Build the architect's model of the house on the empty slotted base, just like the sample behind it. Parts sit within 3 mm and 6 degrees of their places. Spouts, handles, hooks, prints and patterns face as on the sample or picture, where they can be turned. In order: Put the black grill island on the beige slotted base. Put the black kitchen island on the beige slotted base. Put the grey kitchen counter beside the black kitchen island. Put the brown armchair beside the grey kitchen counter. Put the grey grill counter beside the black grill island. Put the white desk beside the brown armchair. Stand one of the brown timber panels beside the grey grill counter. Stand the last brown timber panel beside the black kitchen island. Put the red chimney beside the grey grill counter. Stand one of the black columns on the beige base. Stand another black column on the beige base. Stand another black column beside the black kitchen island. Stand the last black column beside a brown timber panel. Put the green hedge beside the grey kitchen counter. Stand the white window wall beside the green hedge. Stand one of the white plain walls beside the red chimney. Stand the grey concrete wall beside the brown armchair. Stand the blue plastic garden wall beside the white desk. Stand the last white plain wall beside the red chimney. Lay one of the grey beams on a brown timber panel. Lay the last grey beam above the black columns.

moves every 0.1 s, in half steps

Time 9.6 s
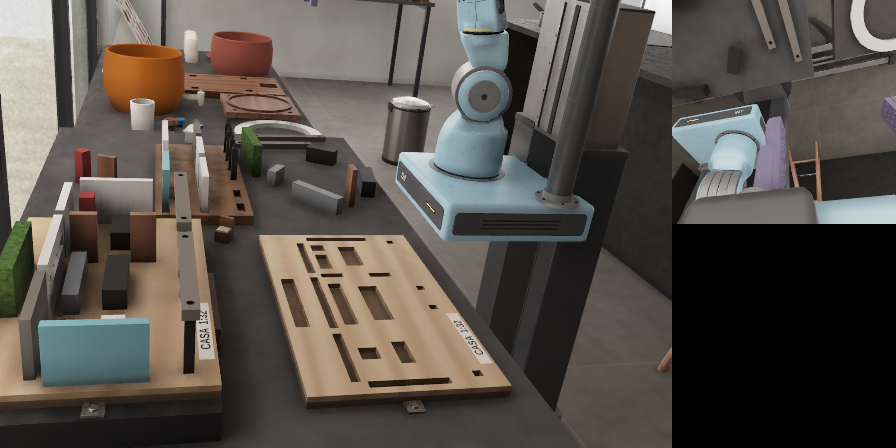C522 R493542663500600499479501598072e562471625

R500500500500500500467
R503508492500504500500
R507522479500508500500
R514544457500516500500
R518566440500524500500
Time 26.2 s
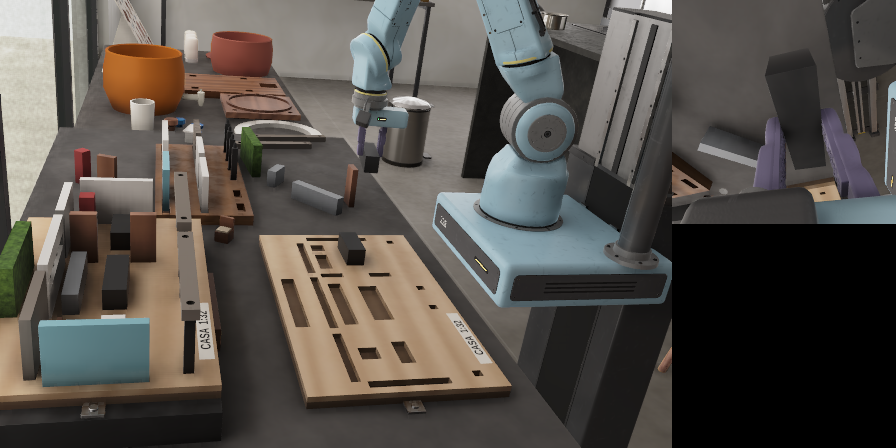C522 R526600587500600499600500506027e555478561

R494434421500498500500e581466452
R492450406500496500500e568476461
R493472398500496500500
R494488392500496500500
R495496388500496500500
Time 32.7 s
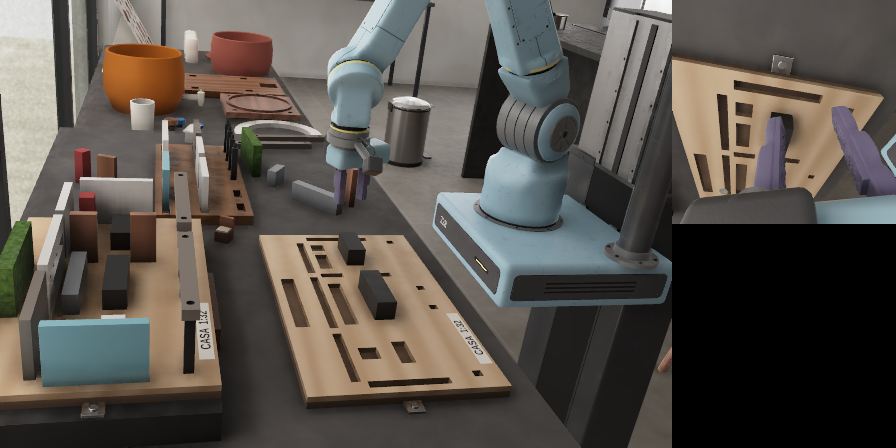C522 R514603525501600500580499560037e555482532

R482500603500478500500
R484500605500478500500
R483504601500478500500
R483516597500478500500
R485526583500482500500
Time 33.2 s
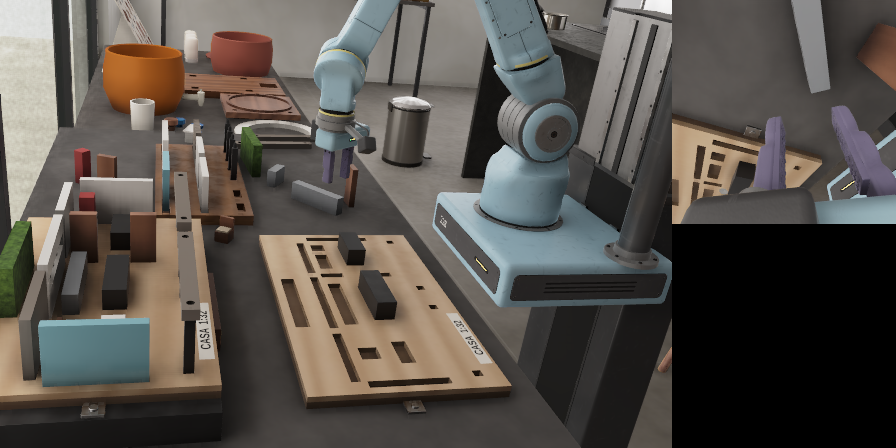C522 R509605551501600499566500575037e549482549

R490530557502488500500
R494526531502494500500
R498514512500498500500
hold
hold
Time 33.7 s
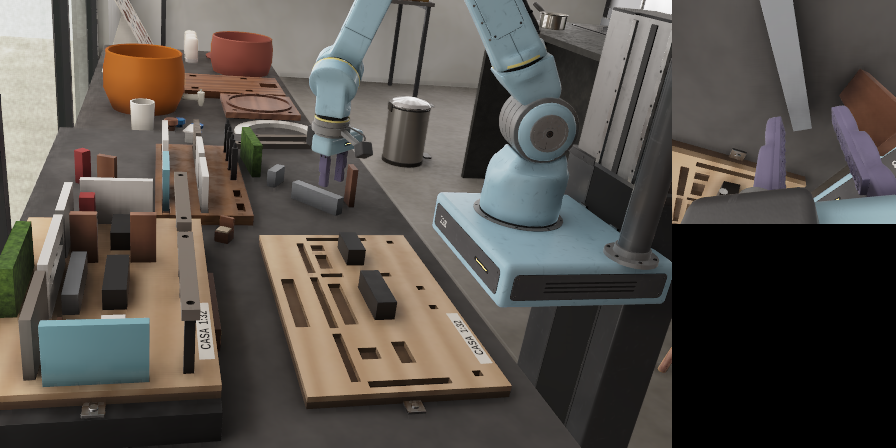C522 R508609558501600499562500578037e543485555

hold
hold
R496506503500500500493
R491516507
R486528514
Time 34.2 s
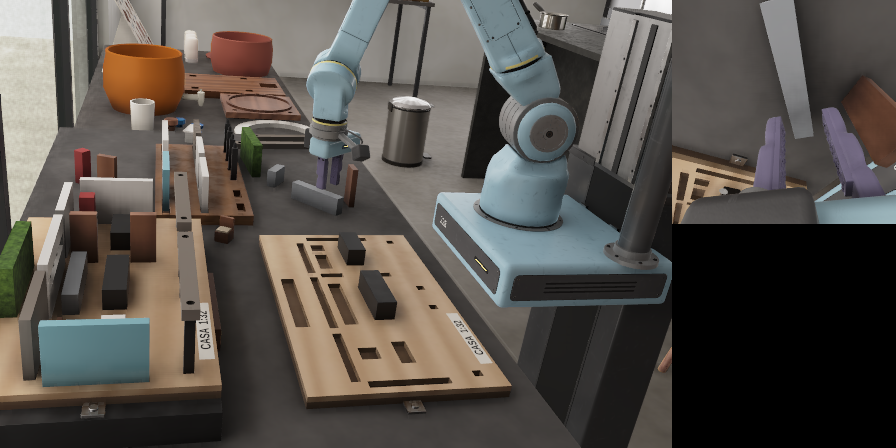C522 R507612559501600499562500578030e542486555

R482534518
R484530516
R489520511
hold
R500504502
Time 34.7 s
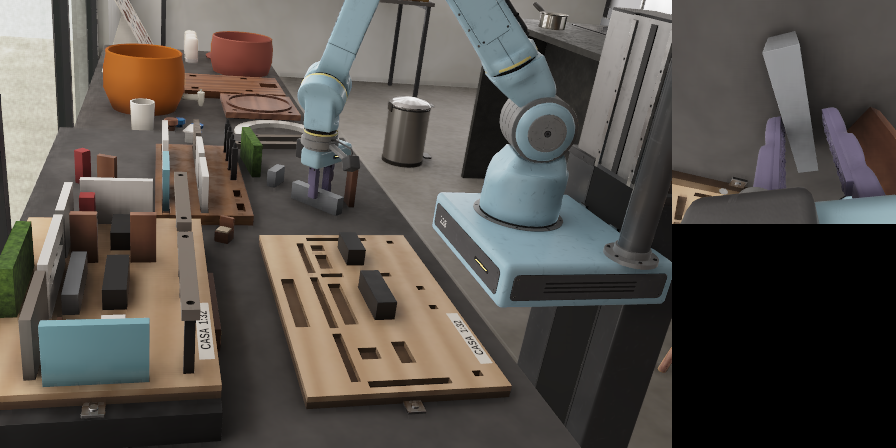C522 R504617562501600499562500578030e535491558

hold
hold
R502498500500500500485
hold
hold
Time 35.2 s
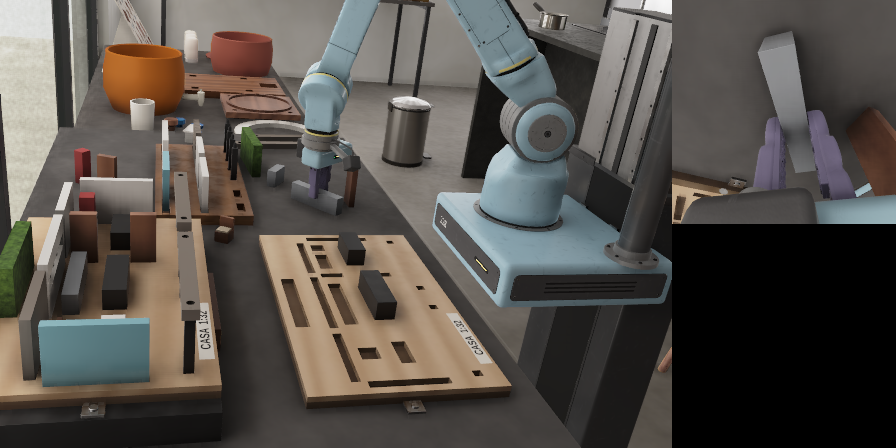C522 R504617562501600499562500578018e535491558

R500498500
R501488496500500500494
R502472488500502500500
R504450468500508500500
R505434446500512500500
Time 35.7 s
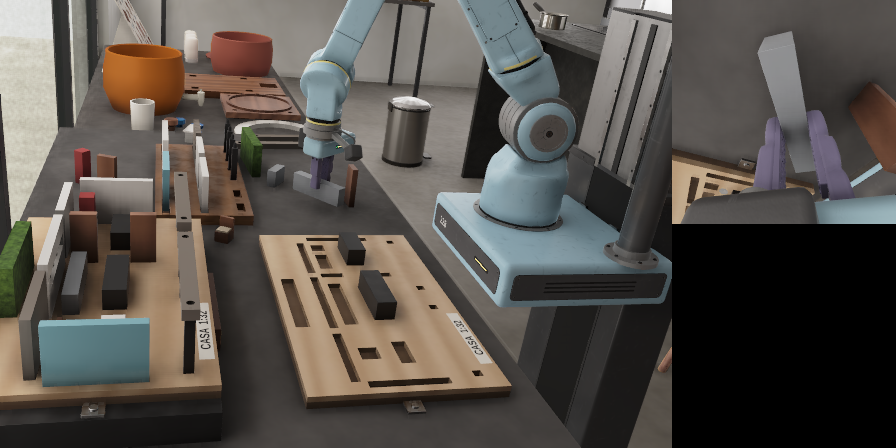C522 R505609557501600499565500576018e540487555

R506436426500514500500
R507450414500516500500
R508468406500518500500
R509484398500520500500
R508496396500522500500e513504449
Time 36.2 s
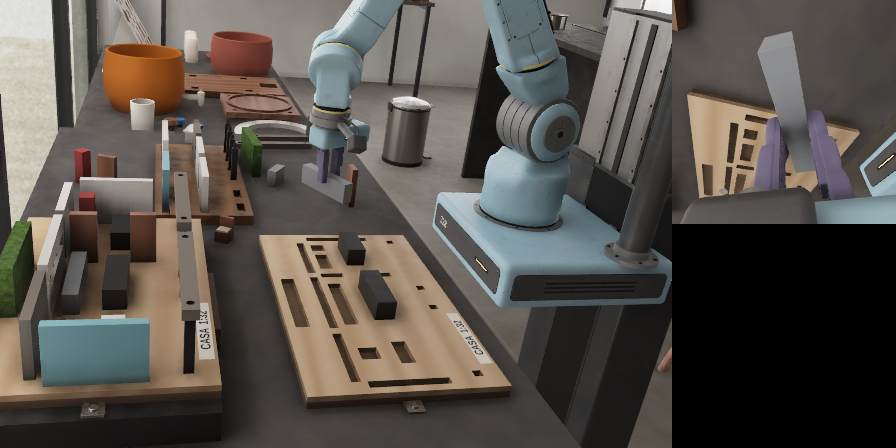C522 R507599533501600500577499564018e552481540

R508500396500522500500e511506449
R510500396498520500500
R509500398498520500500
R509500398500520500500
R511500399500520500500
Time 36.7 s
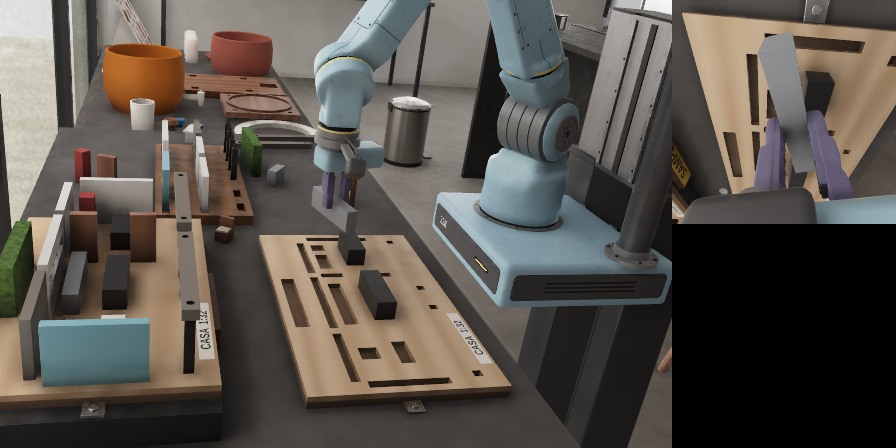C522 R510599505501600500588499547018e556484525

R510500396500522500500
R510502396498522500500
R509508398498520500500
R509516400500520500500
R508534408500518500500
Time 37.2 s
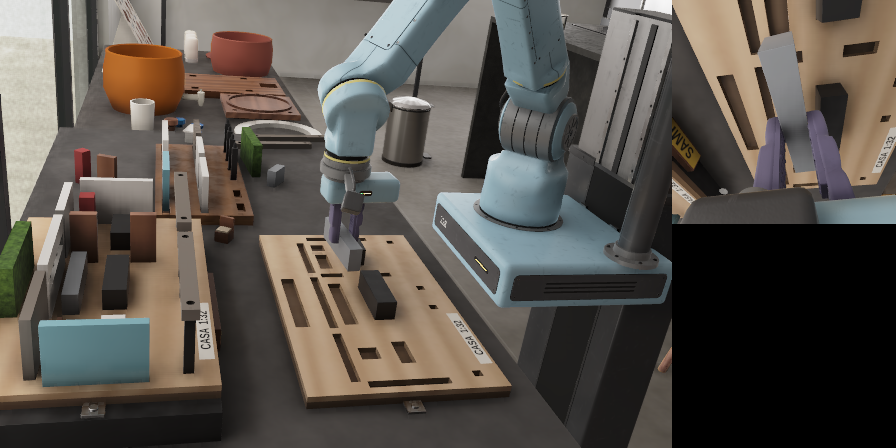C522 R513602477501600500596499529018e559490508

R509550418500516500500
R506548440500512500500
R503534462
R500518486498502502500
R501506496
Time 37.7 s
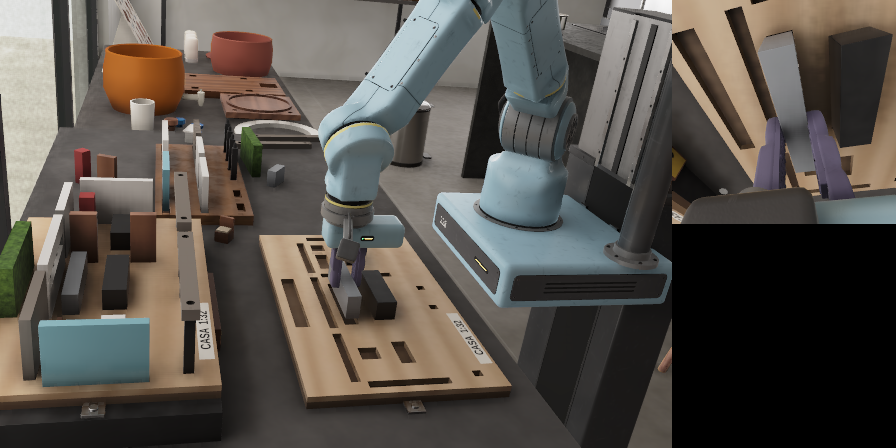C522 R514611466501600500598499521018e558500496

hold
hold
hold
R500504500500500498500
R500510498
R500512498
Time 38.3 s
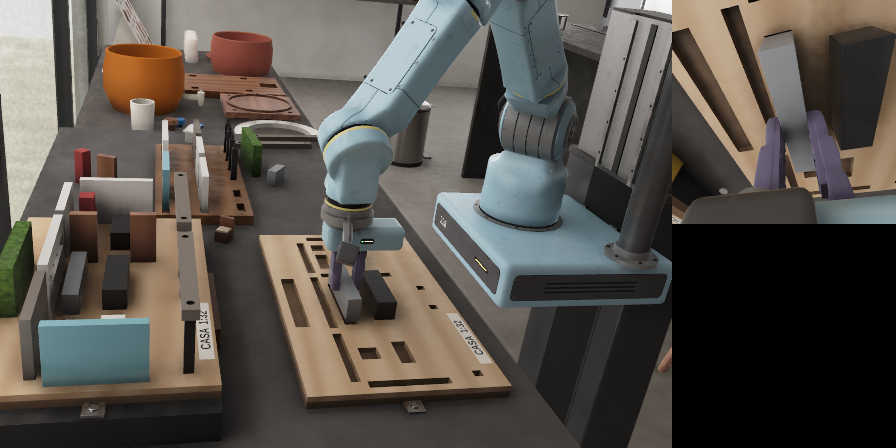C522 R514613465502600500598498521018e558500496

R500510500
R500510502
R500512500
R500510500
hold
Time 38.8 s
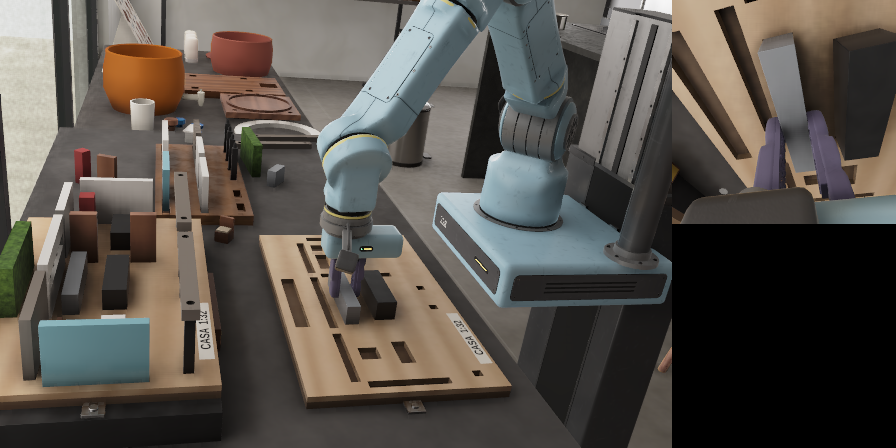C522 R514615465502600500598498521018e557502495

hold
R498502500500500500510
R496502499500500500509
hold
R500496500
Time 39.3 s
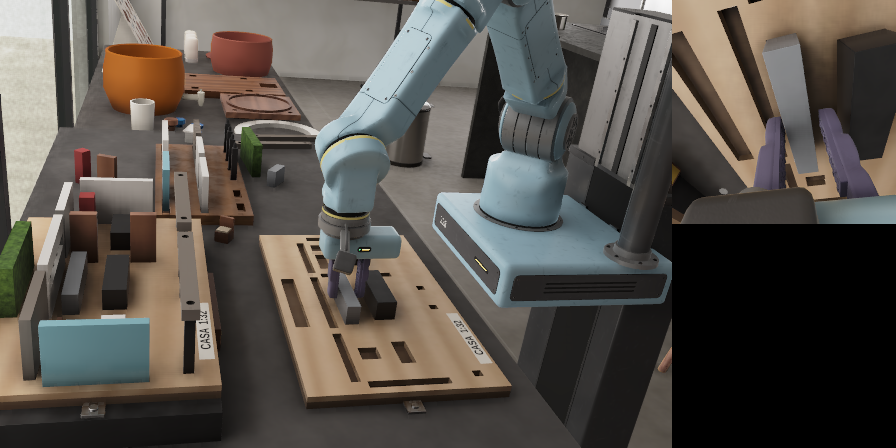C522 R513615465502600500598498521027e556502495

R500486500
R500472500
R498454502
R493442505500496500500
R482450518500488500500
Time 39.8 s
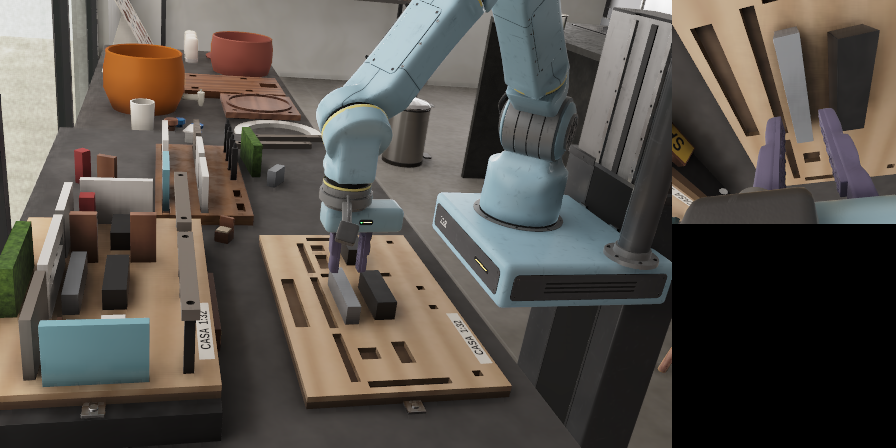C522 R512604466501600500597499524027e559497499

R469470532500480500500
R458488545500474500500
R451494552500468500500
R446500553502466500500
R446500555500464500500
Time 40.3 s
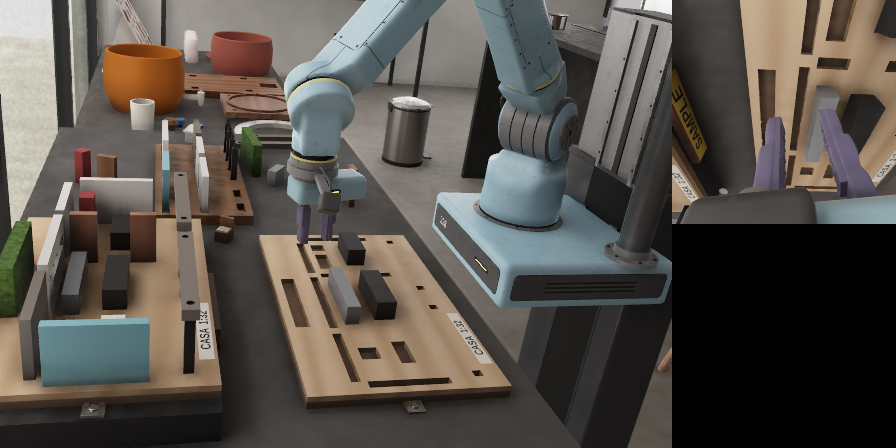C522 R500602479501600500587499550027e552495508

R446500555500464500500
R446500557500466500500
R446502555500466500500
R446500555500466500500
R446500555500464500500
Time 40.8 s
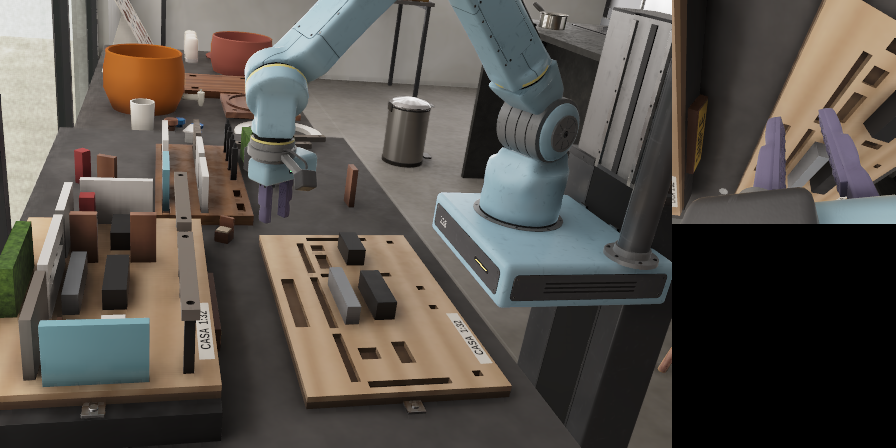C522 R485602494502600500566499575027e541496518

R446500553500464502500
R446500557500464502500
R446502557500466500500
R448512554500468500500
R453524548500470500500
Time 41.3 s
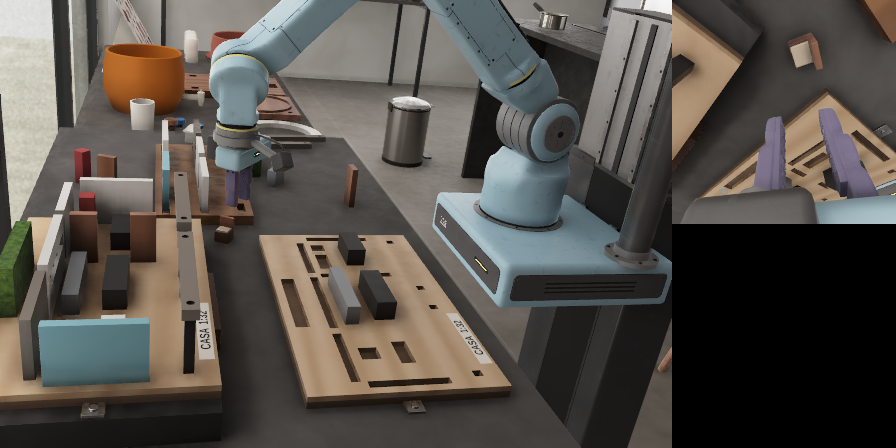C522 R470603509501600500538500592027e531500529

R465530534500478500500
R479528521500486500500
R491516509
R497506504500498502500
hold
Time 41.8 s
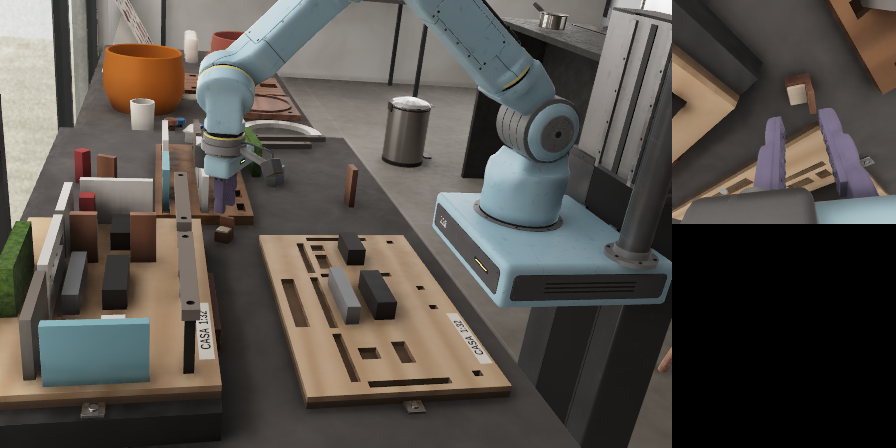C522 R466608513501600499529500596027e525505533

hold
R500500500500500500508
hold
hold
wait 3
R500502500
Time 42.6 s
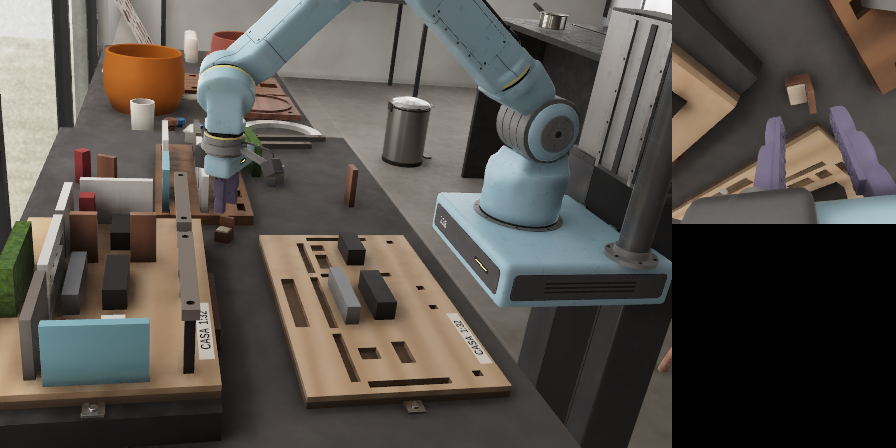C522 R466608513501600499529500596035e525504533

R500510500
R500522500
R502538502
R502550502
R500544502
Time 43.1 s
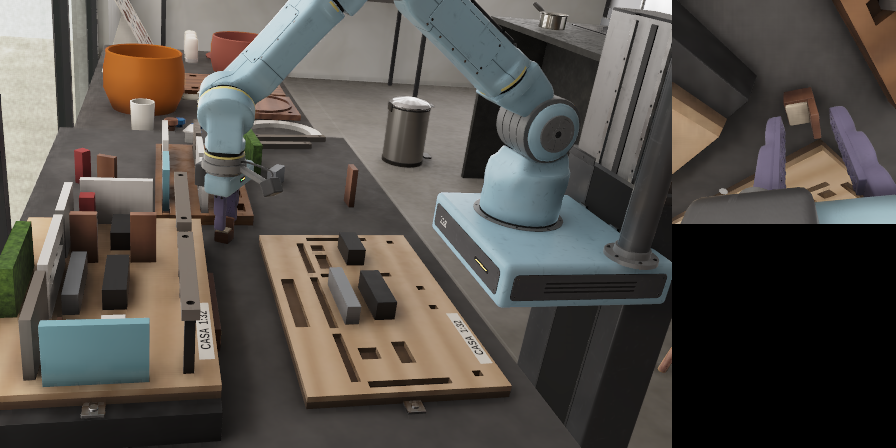C522 R467617513501600499529500596035e522508532

R500528502
R500512502
R500504500
hold
hold
R500500502500500500485
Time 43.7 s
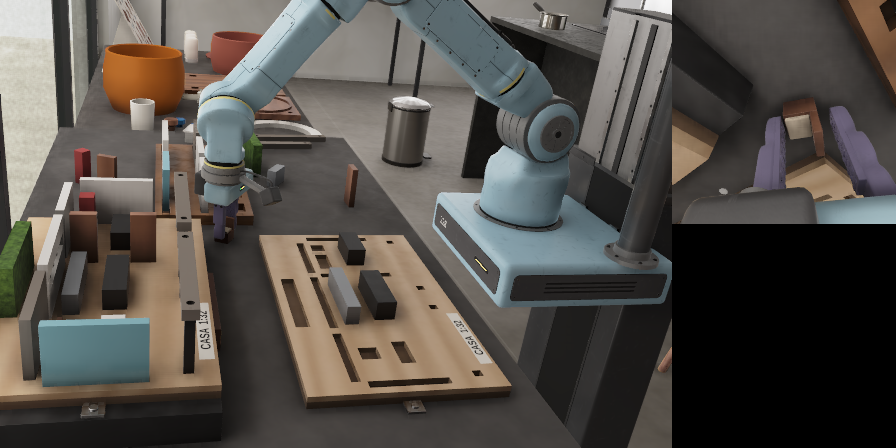C522 R466620513501600499529500596035e521511531

R502500502
hold
R500498500500500500493
R500484500
R500466500
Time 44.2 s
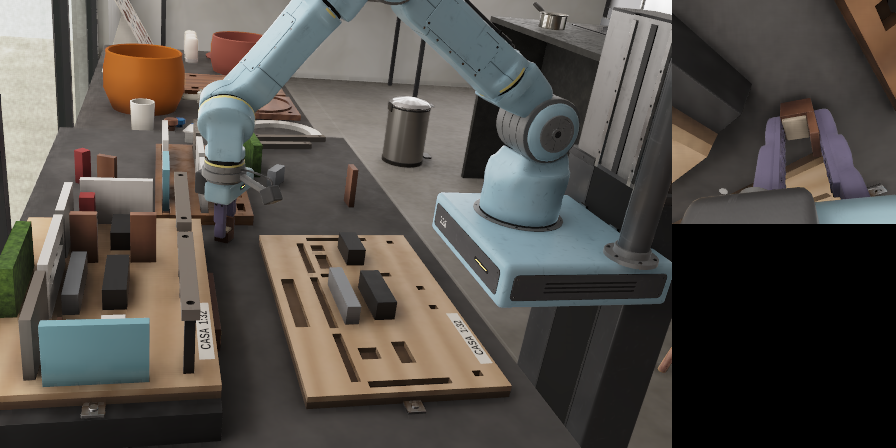C522 R467618514501600499529500596024e521510532

R505440495500496500500
R510422485500488500500
R522424471500478500500
R531444462500470498500
R534470454500466498500
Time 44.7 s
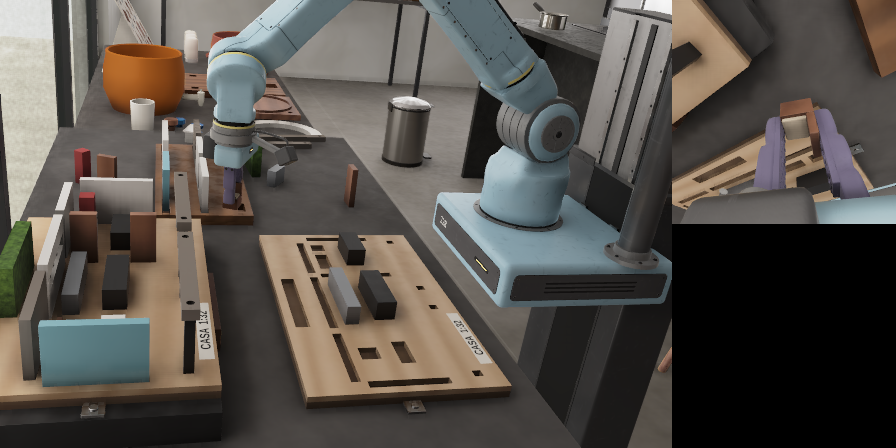C522 R471601508501600499515500599024e530500532

R537488450500462500500
R537500450500462500500
R539500451500462500500
R539500453500464500500
R537500450500464500500
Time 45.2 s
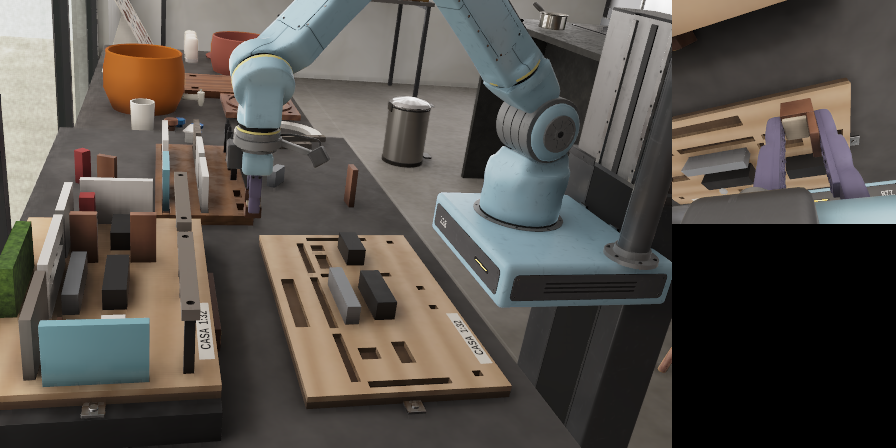C522 R481599495501600500479501598024e535497528

R537500452500462500500
R539500453500462500500
R537500450500462500500e505498491
R537500450500462500500
R537500452500462500500
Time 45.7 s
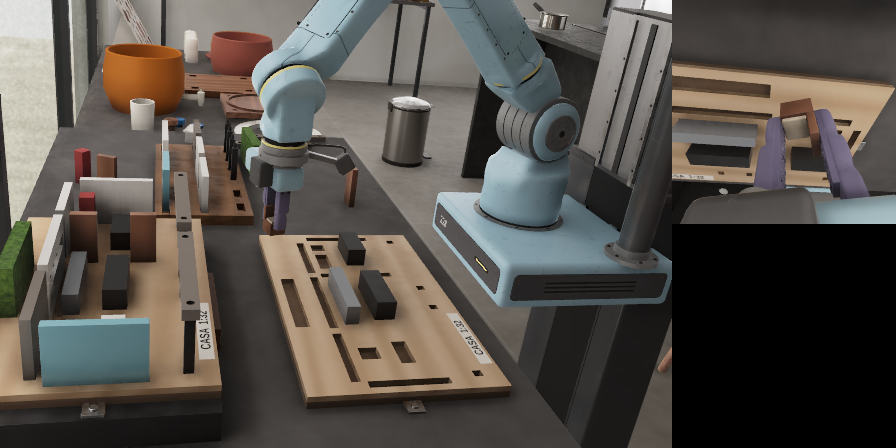C522 R492599482501600500446500584024e537496525

R539500451500462500500
R539500451500462500500
R537500452500464500500
R539500451498464500500
R537502450498464500500
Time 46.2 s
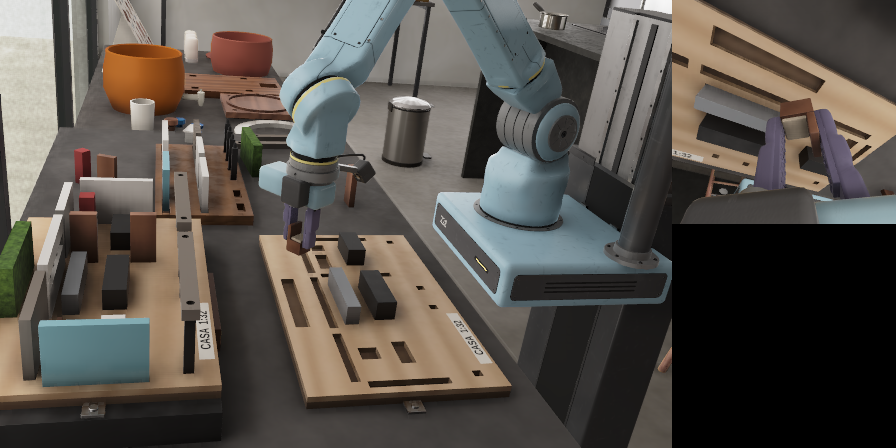C522 R502599469501600500420501560024e539497520

R539500451500462500500
R537500450500462500500
R537498450500462500500
R537500452500462500500
R539500453500462500500
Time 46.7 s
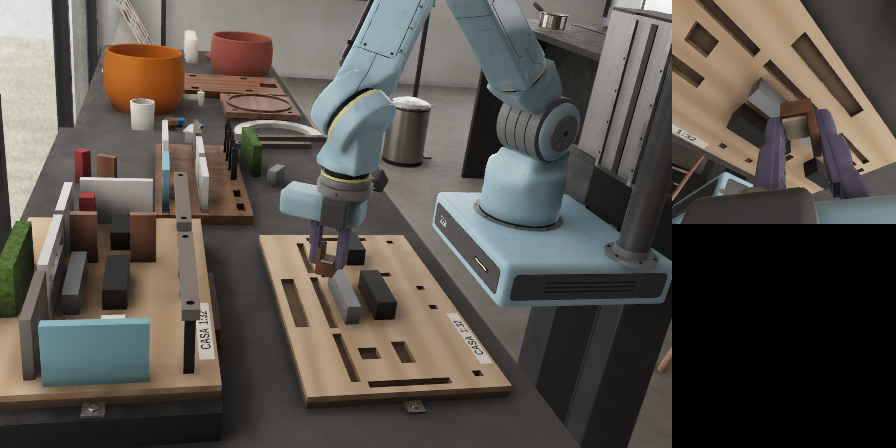C522 R512599455501600500404501527024e541499513

R539502453500464500500
R539508451500462500500
R537518450500462500500
R534540454500464500500
R534558456500468500500
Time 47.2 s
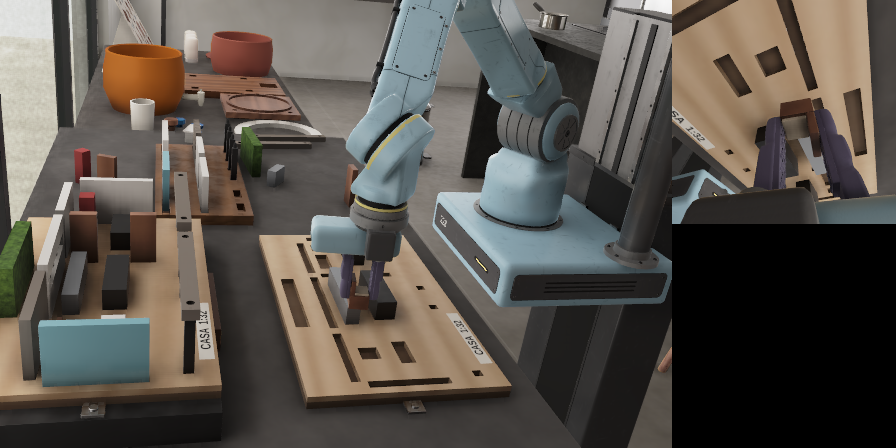C522 R523604442501600501400501492024e542504505

R525554467498476500500
R515540480498484500500
R507520493
hold
hold
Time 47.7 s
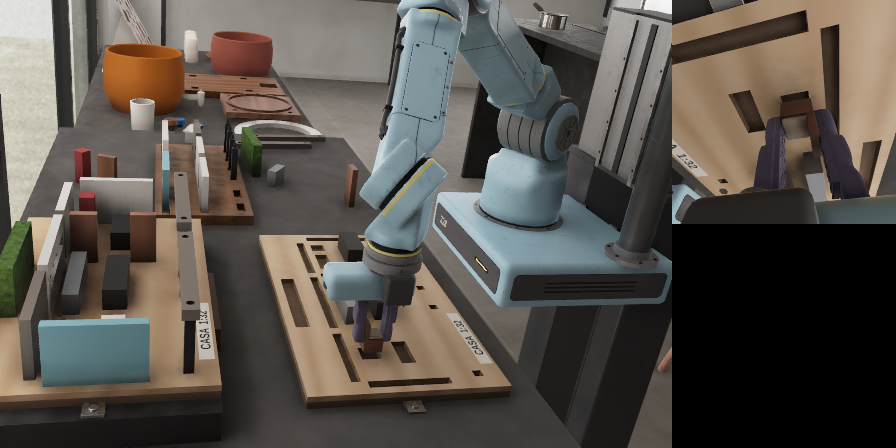C522 R526613437501600500402501479024e540510499

hold
hold
R500504500
R502510500498500502500
R502512500
R502510500
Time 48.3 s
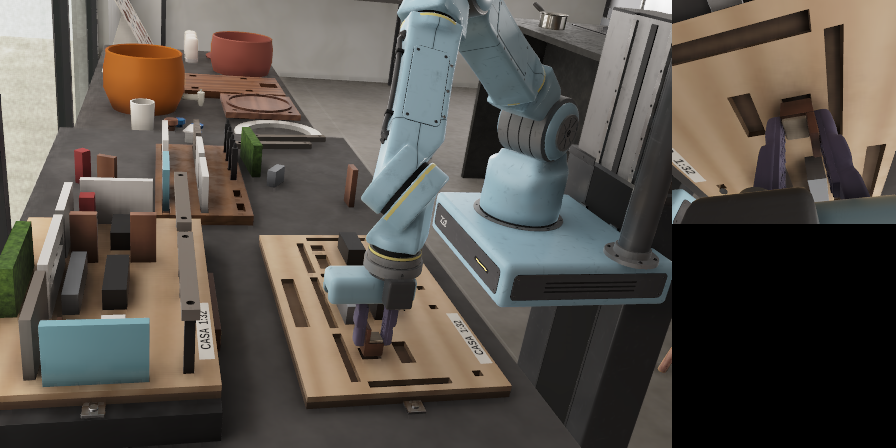C522 R527615437500600499402500479024e540511499

R500512500
R500512500
R500510500
R500506500
hold
hold
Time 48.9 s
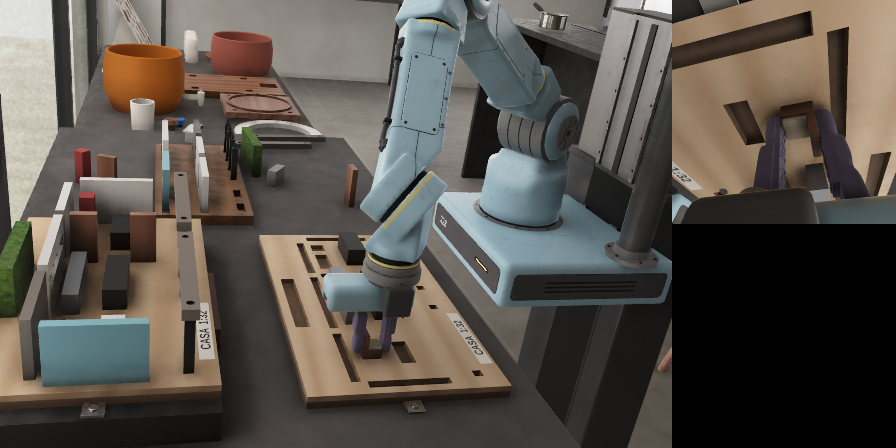C522 R527617437500600499402500479024e540512498

R502500500500500500510
R504500501500500500509
hold
R500498500
R500486500
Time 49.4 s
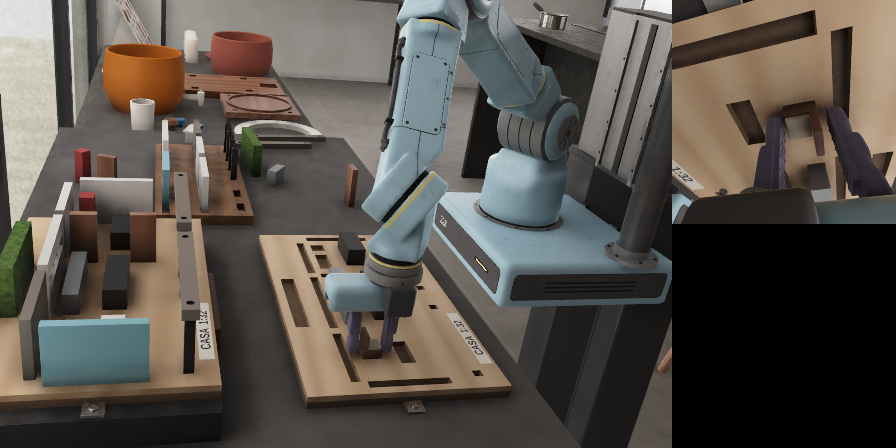C522 R527617438500600499402500479033e540512498

R500470502
R496450514
R492436529500502500500
R485444554500506500500
R480466578500508500500
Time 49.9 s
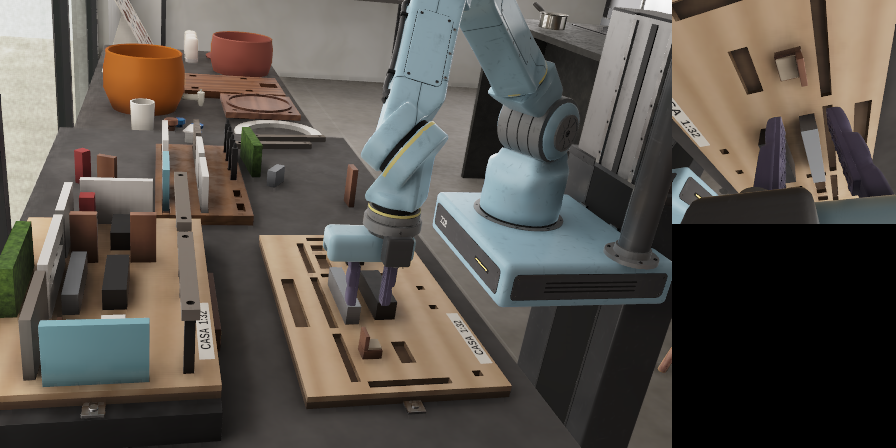C522 R525604446500600499402500482033e542503506

R473486593500510498500
R474496602500512500500
R472502605502512500500
R472500603502510500500
R472500603500510500500
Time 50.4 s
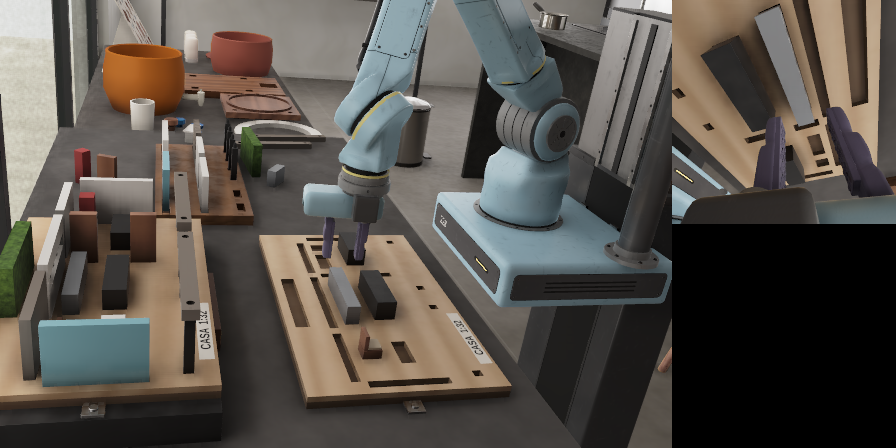C522 R517603474500600499400500492033e542493523

R474500603500510500500
R474500602500512498500
R472500603500512498500
R472500603502510500500
R472500603502510500500
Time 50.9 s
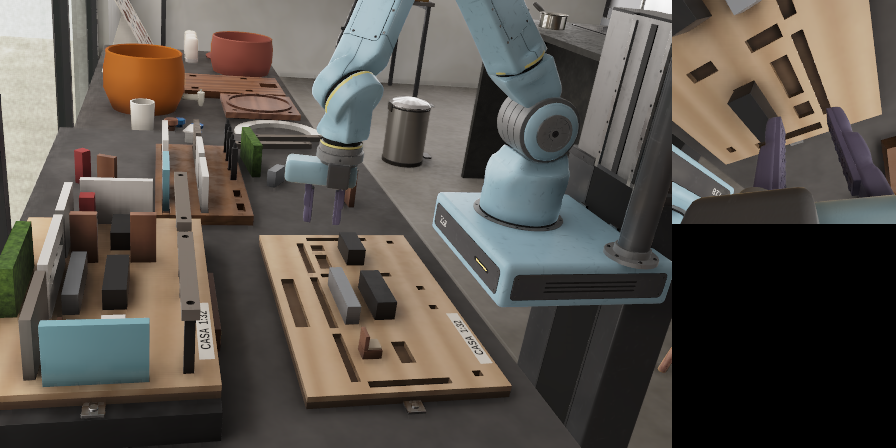C522 R510603502500600500400500503033e542488540

R474500602500510500500
R472500605500512500500
R474500603500512500500
R472500603500510500500
R472500603502510500500
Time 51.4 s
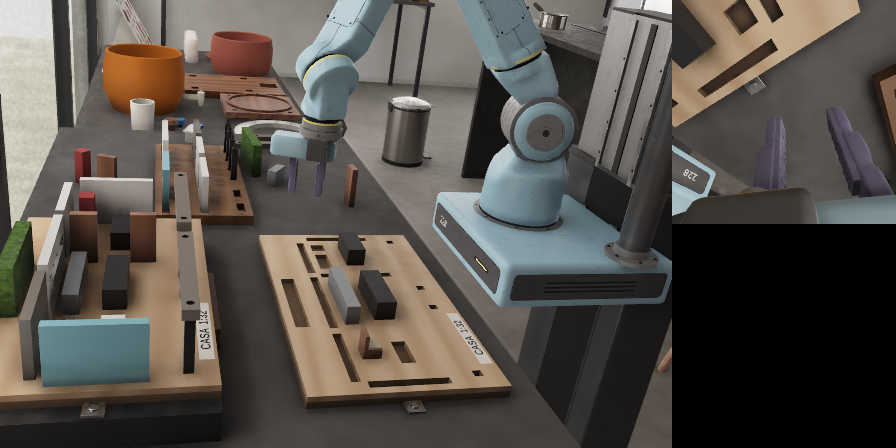C522 R502603530500600499401500513033e542486556

R474500603502512500500
R474500605500512500500
R472500603500510500500
R472500605500510498500
R474500602500512498500
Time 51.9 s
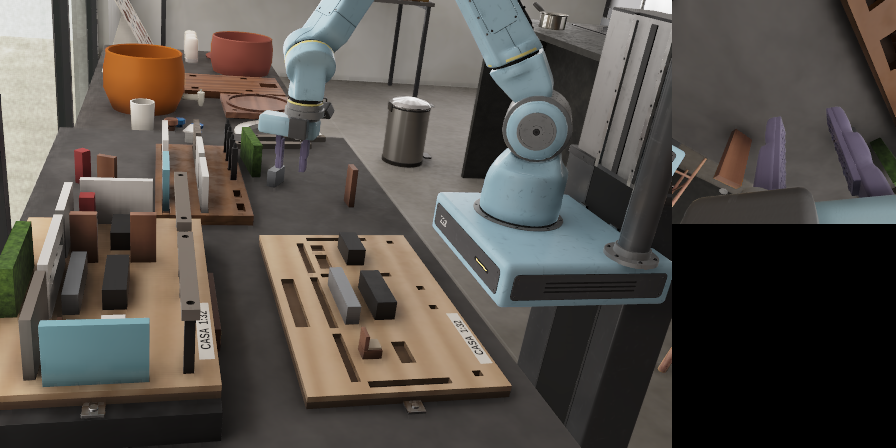C522 R495603559501600499403501523033e542487572

R474500603502512500500e502514559
R472502603502510500500e500516559
R475512600500510500500
R478522590500510500500
R483530566500508500500
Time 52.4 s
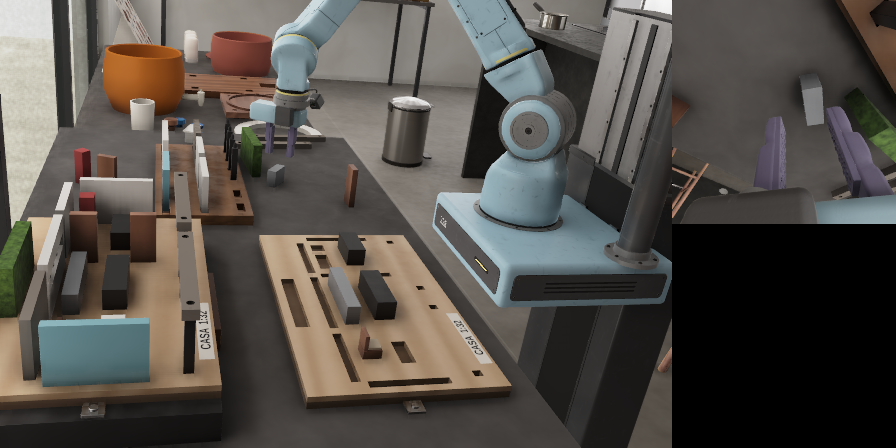C522 R488606584501600499406501533033e541492587

R489530539
R495518520502502500500
R499506506
hold
hold
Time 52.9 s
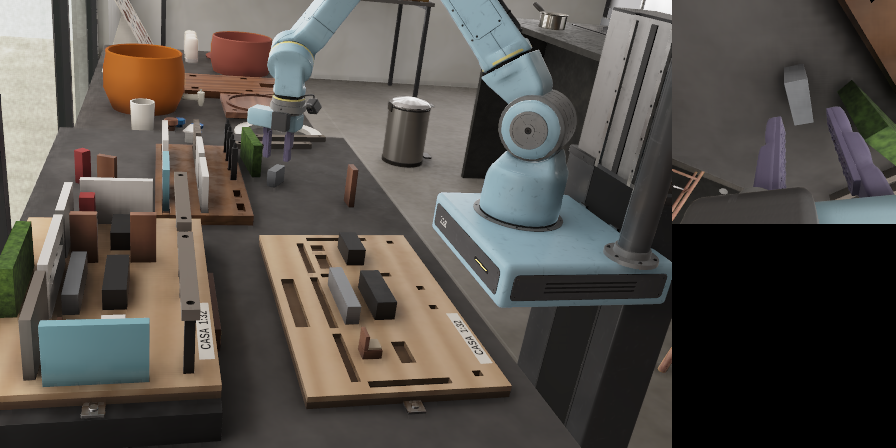C522 R487609588501600500406501534033e538495590

R500508500
R498518500
R496534499500500502500
R494542499
R496538499
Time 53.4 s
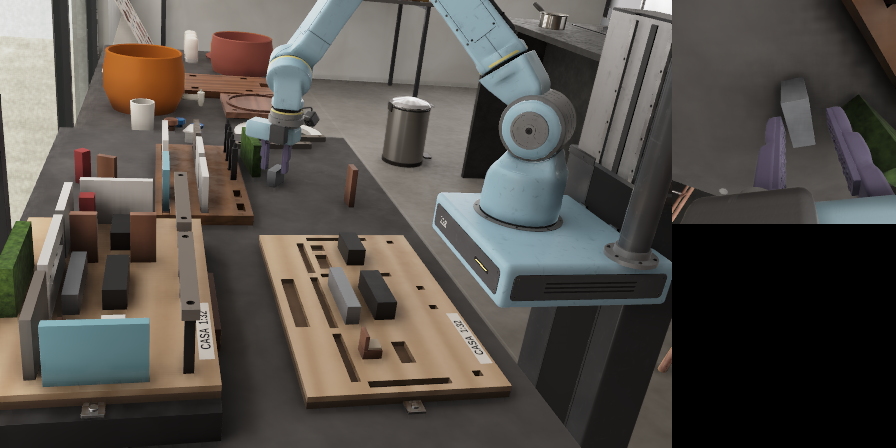C522 R486617588500600500406500534033e534499591

R498524500
R500510500
hold
hold
R498500502500500500481
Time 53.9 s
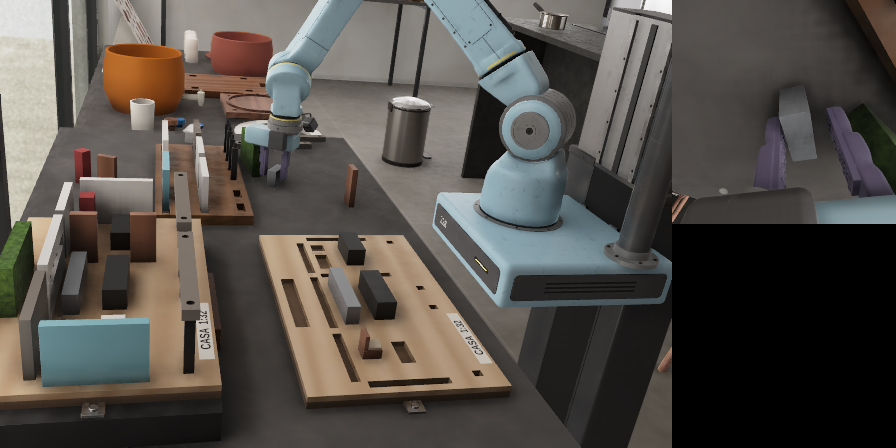C522 R486619588500600500406500534033e532501591

R496500501
hold
R498498500
R501486494500498500500
R504470484500496500494
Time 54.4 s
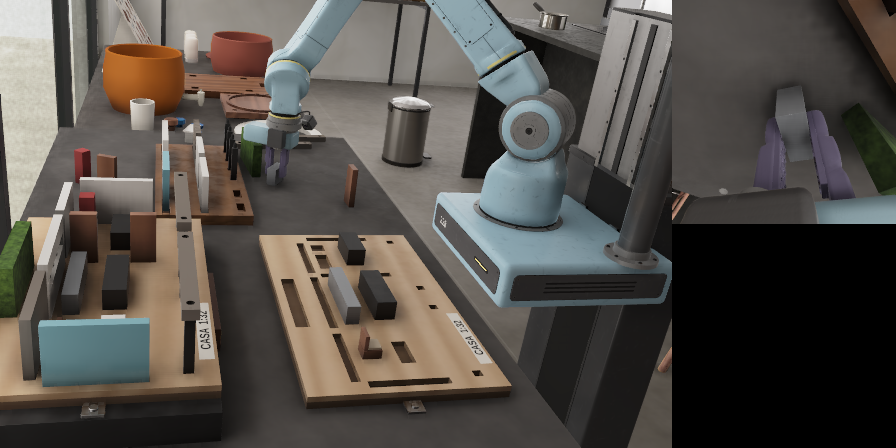C522 R485618588500600500406500534018e533500591

R511450461500494500500
R516442438500490500500
R523454416500486500500
R527476403500482500500
R528490397500482500500
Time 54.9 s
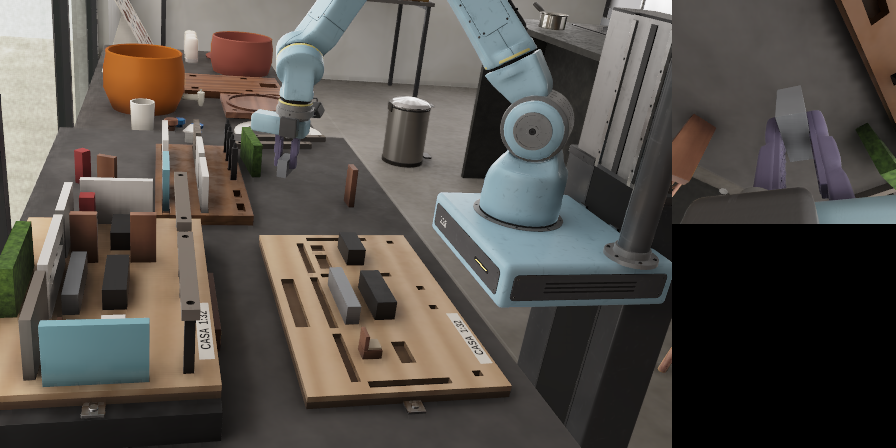C522 R491606567499600500402499521018e540491580

R528496397498482500500
R528500395498480498500
R528500397500482498500
R530500397500482500500
R530500395500482500500
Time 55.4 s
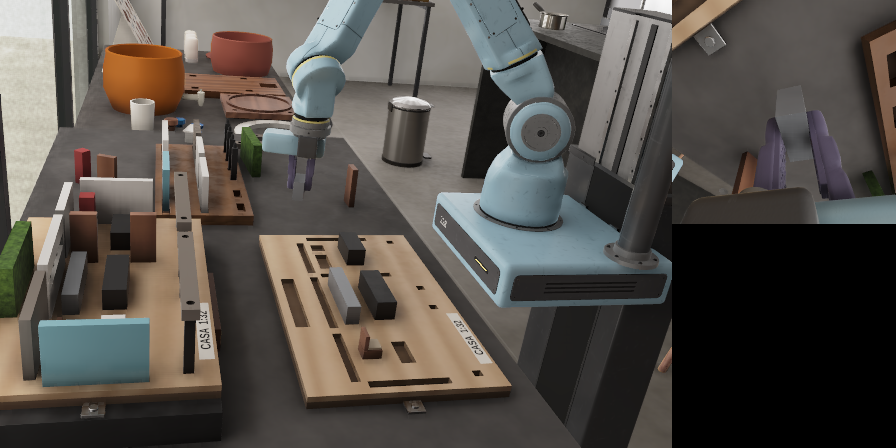C522 R500606539500600500400500504018e539488565

R528500395500482500500
R528500397500482500500
R528500397500482500500
R528502399500482500500
R527512401498482500500
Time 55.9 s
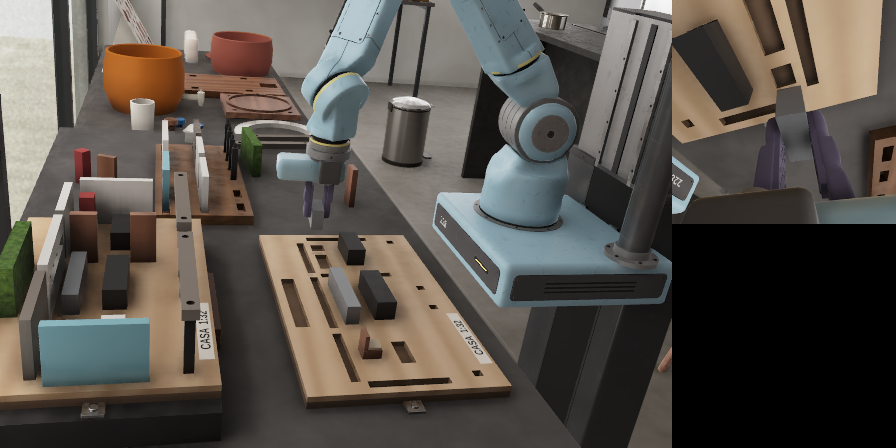C522 R507606511500600500401500486018e539489548

R526522411498484500500
R519530434500488498500
R511530459500494498500
R504518482500498500500
hold
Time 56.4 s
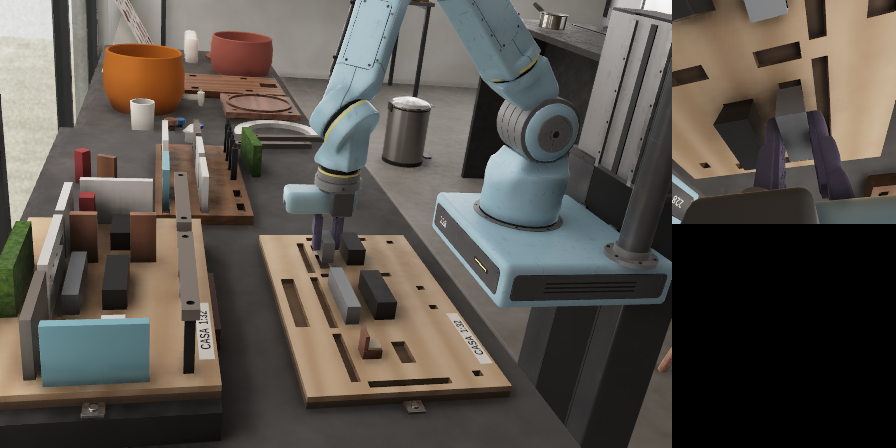C522 R511613498501600500402501479018e535494536

R500500500
hold
hold
R500504500498500502500
R498510502
R498512502
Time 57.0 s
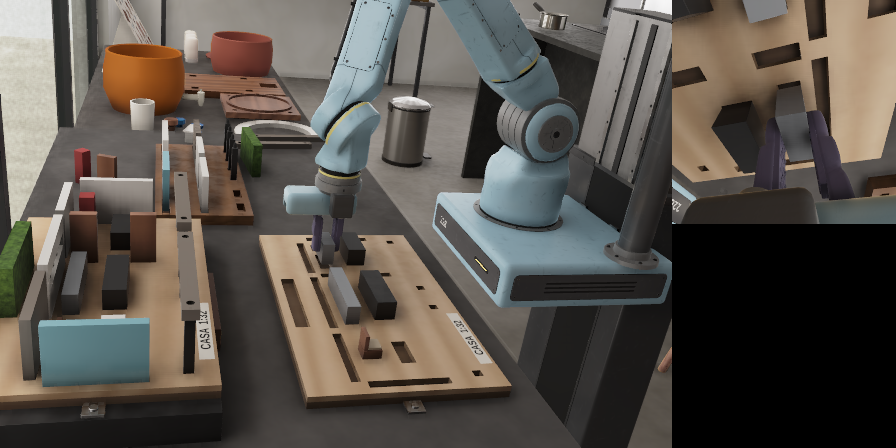C522 R511613498500600499402500479018e535494536

R498510500
R500510500
R500512500
R498512500
hold
